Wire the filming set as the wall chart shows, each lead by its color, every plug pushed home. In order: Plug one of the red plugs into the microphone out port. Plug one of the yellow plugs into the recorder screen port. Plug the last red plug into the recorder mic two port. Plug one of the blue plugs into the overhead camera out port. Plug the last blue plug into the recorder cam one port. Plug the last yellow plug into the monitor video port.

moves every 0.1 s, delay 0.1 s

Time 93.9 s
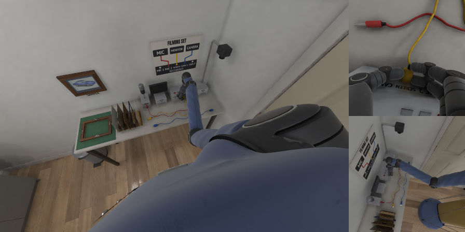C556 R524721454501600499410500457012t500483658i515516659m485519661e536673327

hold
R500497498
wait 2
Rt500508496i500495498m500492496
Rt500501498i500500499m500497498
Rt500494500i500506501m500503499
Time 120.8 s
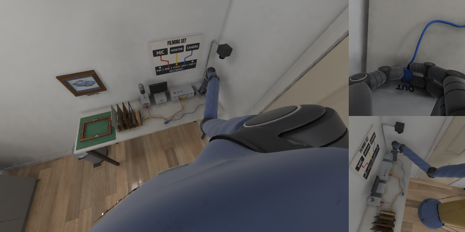C556 R576720470499600500410499456012t500482659i515515659m485518661e556665342

R499497498t500509496m500491496
Rt500509495i500494497
hold
R499498498501500500500
R500498498502499500500
R499498499502499500500
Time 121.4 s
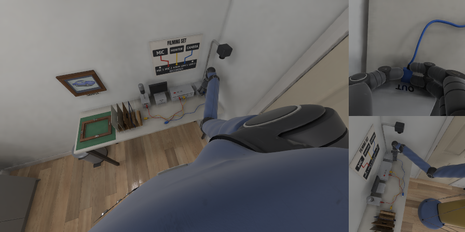C556 R576720470499600500410499456012t500482659i515515659m485518661e556665342

R499498501
R498498502t500508496i500496498m500492496
R498498503t500509496i500495498m500491496
hold
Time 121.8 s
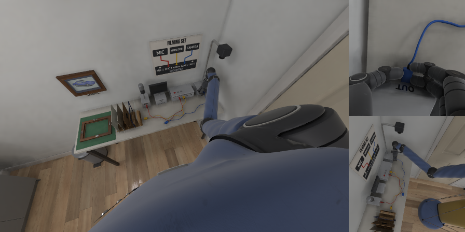C556 R576721471499600502411499455012t500482659i515515659m485518661e556665342

Rt500509495
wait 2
R498497501
R499497500
R499497498
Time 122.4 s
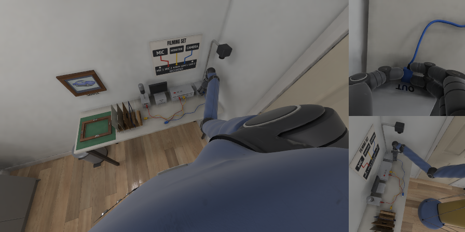C556 R576721471499600502411500455012t500482659i515515659m485518661e556665342

R500497497
hold
hold
Rt500508496
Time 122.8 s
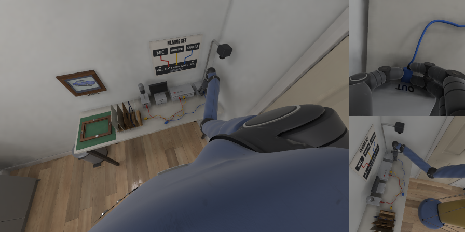C556 R576721470499600502411500455012t500482659i515515659m485518661e556665341

R499498498
Rt500504497i500499499m500496497
Rt500496500i500507500m500503498
Rt500490500i500512501m500509499
Rt500490500i500512501m500509499
Rt500492500
Rt500497500m500503500
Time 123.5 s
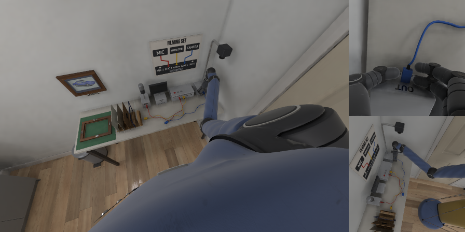C556 R576720470499600502411500455033t500471659i515527660m485527660e556665341

Ri500501500
hold
Rt500501500
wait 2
R500496498
R499490498
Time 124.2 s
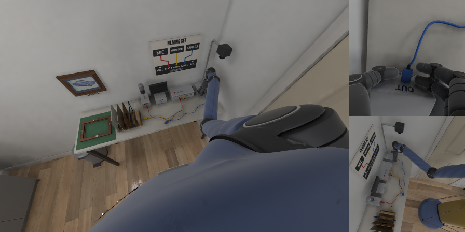C556 R576720470499600502411500455034t500471659i515528660m485527660e556665341

R497482496
R487478488
R475479478
R464487469e480514475
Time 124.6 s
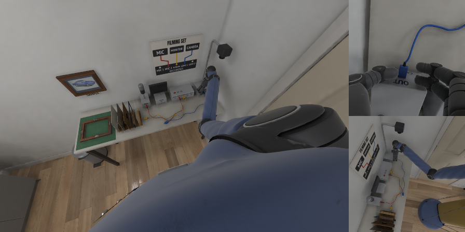C556 R571713466498600502411500455034t500471659i515528660m485527660e550668338

R460494464e482516469
R458500461499501500500
R457501462
R457501462
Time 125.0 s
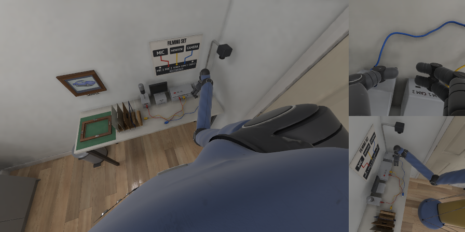C556 R555712451499600502410500456034t500471659i515528660m485527660e542675323

R457500462
R457500461499501500500
R457500461
R458500462
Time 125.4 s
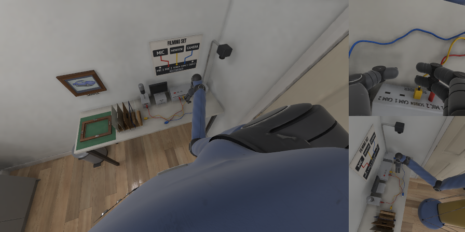C556 R539712438499600502410500457034t500471659i515528660m485527660e537679312

R458500462498500500500
R458500463
R458500463
R458501462
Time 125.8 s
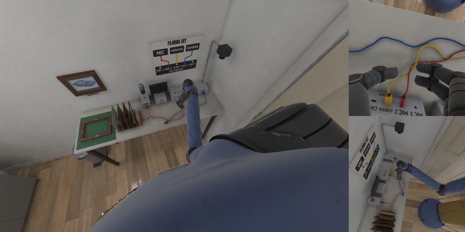C556 R520713421500600501410501457034t500471659i515528660m485527660e532683296

R458501462499501500500
R458503462
R458504463
R459505463
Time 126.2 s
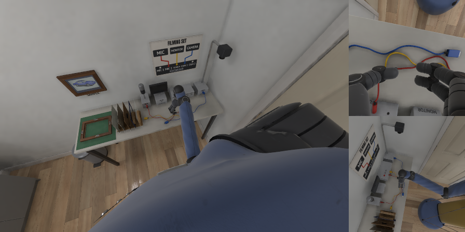C556 R505714407501600501409501458034t500471659i515528660m485527660e532685287

R460505464
R465504469
R471503474
R479502481
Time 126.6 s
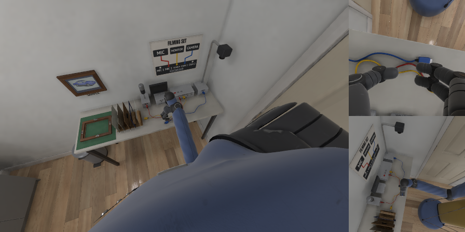C556 R488717393501600501409501458034t500471659i515528660m485527660e532686276

R486502487
R493500493
hold
hold
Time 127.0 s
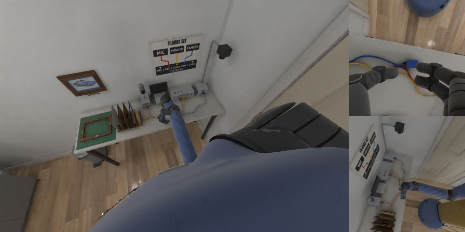C556 R485717390500600500409501458034t500471659i515528660m485527660e532686274

R499499499
hold
hold
hold
R499499499
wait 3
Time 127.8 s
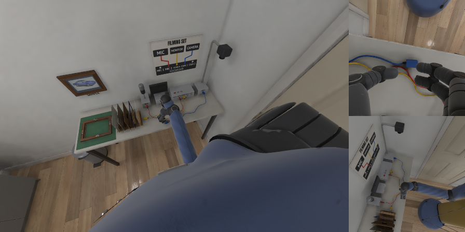C556 R484718390500600500409500458034t500471659i515528660m485527660e532686274

R502502500
R504506501498501499500
R506512503495501498500
R506515504492500496500
R504516503492500496500
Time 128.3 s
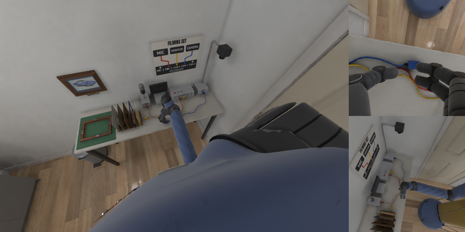C556 R486721391502600495409500458034t500471659i515528660m485527660e530686277

R502513502493500497500
R501510500495500498500
R500506498497500498500
R501502496
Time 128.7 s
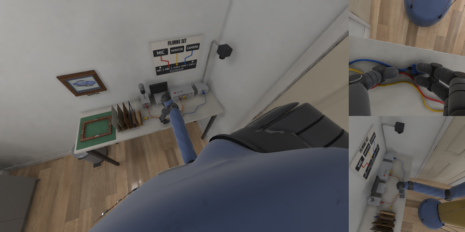C556 R487727391506599486409500458034t500471659i515527660m485527660e529685280

R502501492500501500500
R504500488501506500500
R504500485501510500500
R504500486500509500500i500502503
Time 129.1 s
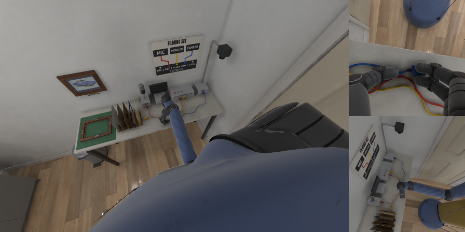C556 R488727389506599485408500462033t500471659i515526659m485527660e529685279

R503499489501506500500
R501494493504504501500i500503503e512502491
R500489495508500502500m500500501e515503488
R500486497507492501500e507501491
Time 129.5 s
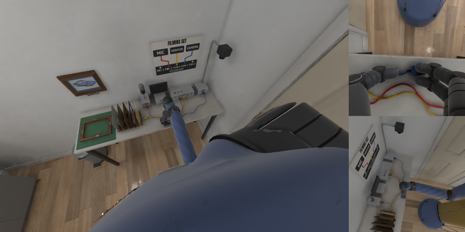C556 R489726385503599488404500471034t500471659i515528661m485528660e534686272

R500486498503484501500i500500499e498500497
R499489499501477501500e493499500
R499492499501472501500i500499499e491499498
R499493499501470500500m500500499e490499497
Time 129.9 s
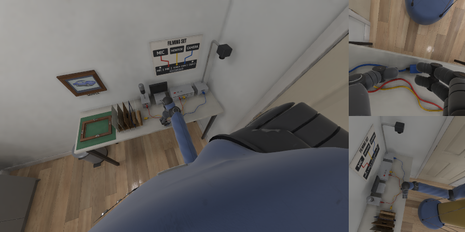C556 R489721385503600494415500448034t500471659i515528661m485528661e532686271

R499493498501469500500
R499494498501470501500
R498494498501469501500
R497495497501469501500e499500498
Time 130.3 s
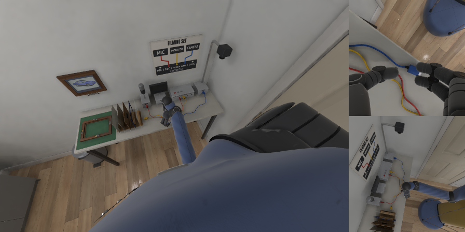C556 R489719385504600497441500419034t500471659i515528661m485528660e529686269

R497495498501469501500e504500499
R498496498501470501500e505500499
R496496497500470501500e499500498
R495497497500470501500e500501499
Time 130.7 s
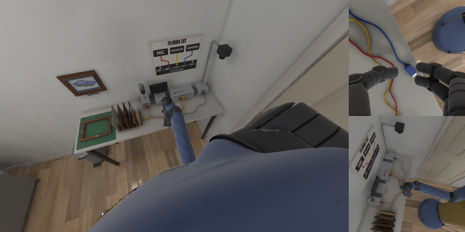C556 R488718385503600500488500401034t500471659i515528661m485528660e528686268

R495497497500472502500e502500499
R496498497500476501500e501500499
R496498497500480501500e499500500
R496499498500486501500
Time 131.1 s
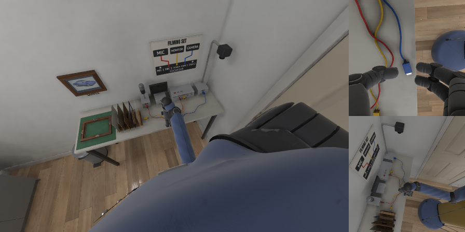C556 R486717384501600500526500403034t500471659i515528661m485528660e529686267

R497499498500491500500
hold
R499498499
hold
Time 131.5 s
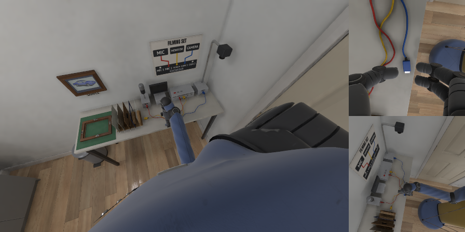C556 R485717383501600500537500407034t500471659i515528661m485528660e528686267

hold
hold
R500499499 B500499500
B499499501
R500499500 B498499502
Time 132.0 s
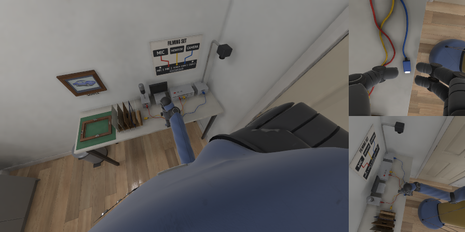C556 R485717384501600500536500407034t500471659i515528661m485528660e528686267

R500498501 B497498503
R500498501500501500500 B497497504
R501499502 B496497505
R501499502500502500500 B495496506
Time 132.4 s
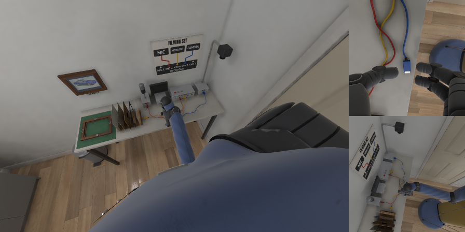C556 R485717385500600500536499407034t500471659i515528661m485528660e528686268

R501499503 B494496506
R501498503501501500500 B494495507
R501499503501501500500 B493495508
R501499504500502500500 B493494509
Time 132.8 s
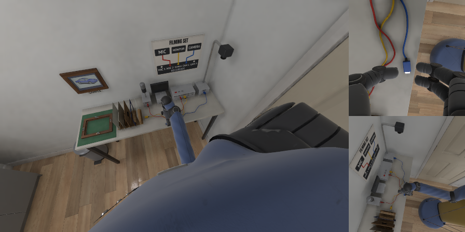C556 R486717386500600500534500406034t500471659i515528661m485528660e528686269

R501499505500502500500 B492493510
R501498505500502500500 B491493510
R502498505500502500500 B490493511
R501498505500503500500 B490492512
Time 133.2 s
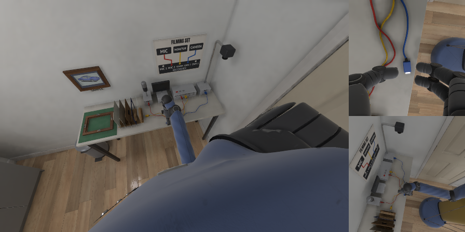C556 R487717389500600500531499405034t500471659i515528661m485528660e527686271

R501498506501503500500 B490491513
R502499506501503500500 B489491513
R502499506500502500500 B488491513
R502499506500502500500 B488491514
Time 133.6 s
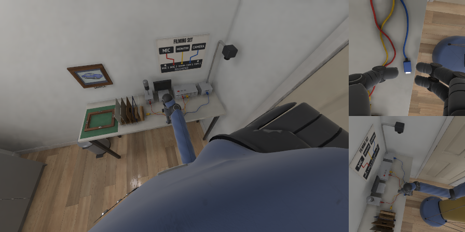C556 R487717391500600500527500404034t500471659i515528661m485528660e527685273

R502498507500503500500 B488491514
R503498508500503500500 B488490515
R503498508501503500500 B487490515
R503499508501503500500 B487489516
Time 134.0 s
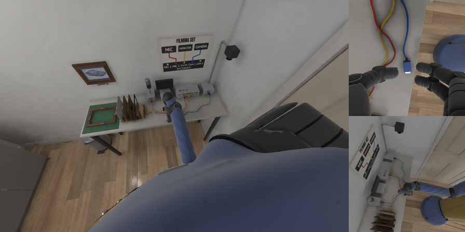C556 R488717395500600500524500403034t500471659i515528661m485528660e527685276

R504499507500503500500 B487489516
R504498508500503500500 B486489516
R504499508500504500500 B486489516
R503498507501504500500 B486489517
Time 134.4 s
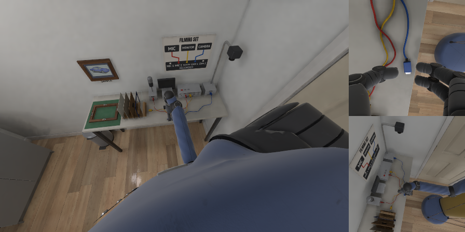C556 R490717398500600500519500402034t500471659i515528661m485528660e527685279

R503498508501503500500 B486489517
R504498508500503500500 B486489517
R504499508500503500500 B486488517
R504499507500503500500 B486488516
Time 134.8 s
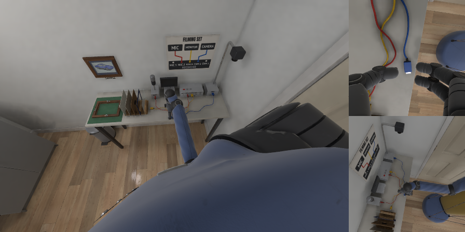C556 R492717402500600500514500401034t500471659i515528661m485528660e527685283

R504499507500504500500 B486489516
R504498508500504500500 B486489517
R504498508501503500500 B486489517
R505498507501503500500 B486489516
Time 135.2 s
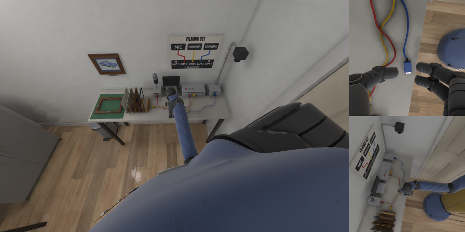C556 R493717406500600499509499400034t500471659i515528661m485528660e527684285

R505499507500503500500 B486489516
R504498507500503500500 B487490516
R504498507500503500500 B487490515
R504498506501503499500 B487490514
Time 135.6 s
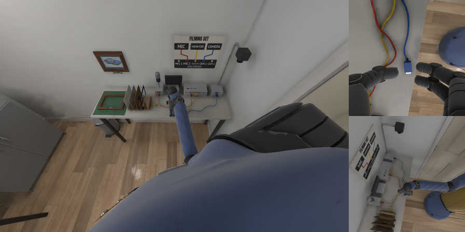C556 R495717409500600500505500400034t500471659i515528661m485528660e527684288

R505498505501503499500 B488490514
R504499505500503500500 B489491514
R503499506500503500500 B489491514
R503499505500502500500 B489491513
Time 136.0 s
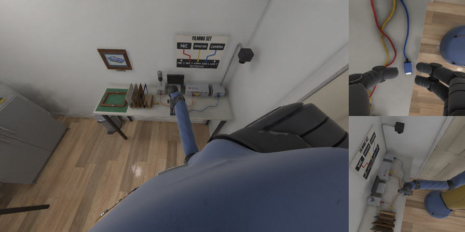C556 R497717412500600500500500400034t500471659i515528661m485528660e529684291

R504498505500502500500 B489492512
R505498504500502500500 B490492512
R504498504501503500500 B491492511
R503498504 B491493510
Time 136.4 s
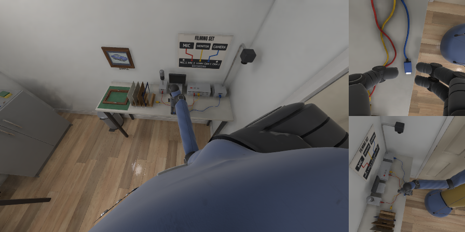C556 R499717415500600500497500400034t500471659i515528661m485528660e529684293

R503499504500502500500 B492494509
R503498502 B493494509
R502498502500502500500 B493495508
R502499502 B493495507
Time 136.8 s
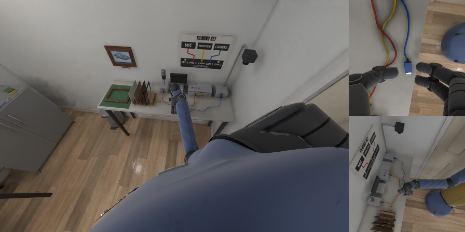C556 R500717416500600500494500400034t500471659i515528661m485528660e529683294

R502499502 B494496506
R502498501500501500500 B496496506
R501498501 B496497505
R501499501 B497498504
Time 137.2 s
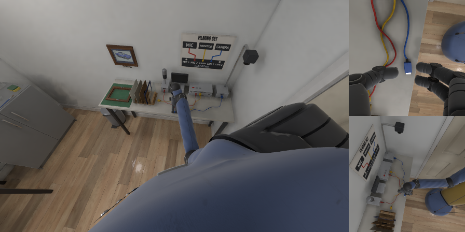C556 R501717418500600500492500400034t500471659i515528661m485528660e530683295

B498498503
R500498500501501500500
B499499501
hold
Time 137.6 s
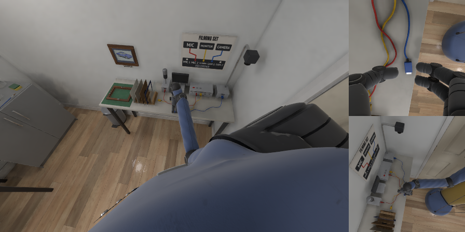C556 R502717418500600500491500400034t500471659i515528661m485528660e530683295

hold
hold
R500502498499498501500
R500507498497494503500
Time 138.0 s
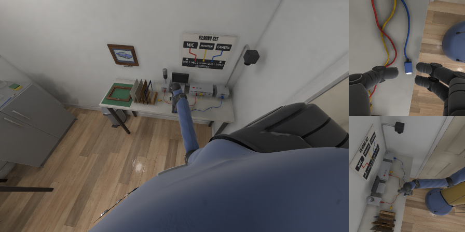C556 R502717418500600500492500400034t500471659i515528661m485528660e530683295

R500512498495489507500
R500514498493485509500
R500515498492485508500
R500513499493487506500
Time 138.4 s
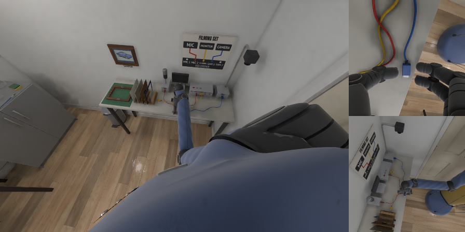C556 R502723418490599491509491401034t500471659i515528661m485528660e519681296

R500512499496491504500
R500510498498495502500
R500506498e497498505
R500503499e497498504
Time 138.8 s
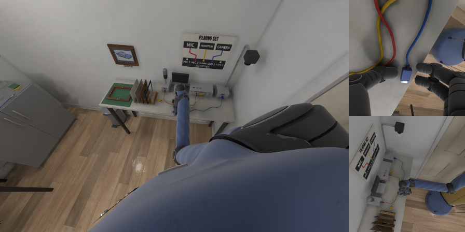C556 R502728417486598483521486403034t500472658i515528661m485528660e512679299

Re499499503
R499502498t500499501
hold
Rt500498501
Rt500502501i500495499m500496500
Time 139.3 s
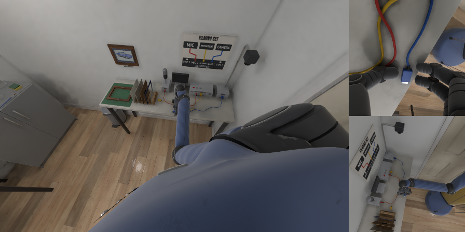C556 R502729418486598484521487403033t500472658i515528661m485528660e511678300

R499499498t500511501i500487499m500488500
R499497498
Rt500510500i500495500m500490500
Rt500501500i500496500
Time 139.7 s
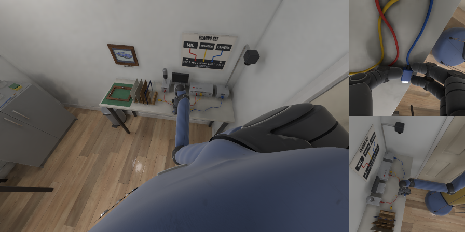C556 R501728418486598484521487403014t500481659i515517660m485518660e511678300

Rt500498498i500498499m500497499
Rt500501497i500496499m500495498
Rt500502498i500497499
R500498499
R500496499501500499500t500503499i500498500m500496499
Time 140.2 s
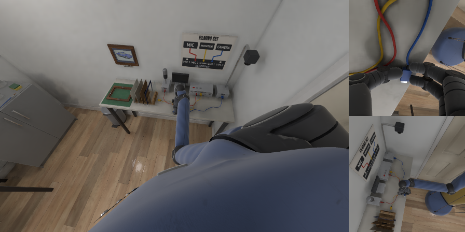C556 R501728417486598483521486403013t500480658i515513659m485516660e511678300

R499492499502500498500t500504499i500498500m500495499
R499489498505499496500t500504498i500497499m500494498e516506494
R499486498507499494500t500505498
R500487497508499493500t500506497i500496499m500493497
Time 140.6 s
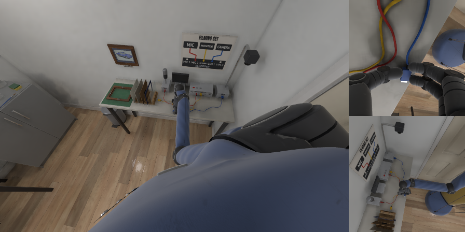C556 R501726417489598487521489403012t500480659i515512659m485516661e513679298

R499486498508500494500t500507497
R499489498507500495500i500496498m500492496
R499491499505500497500t500508496i500495498m500491496
R499495499503500498500i500496498
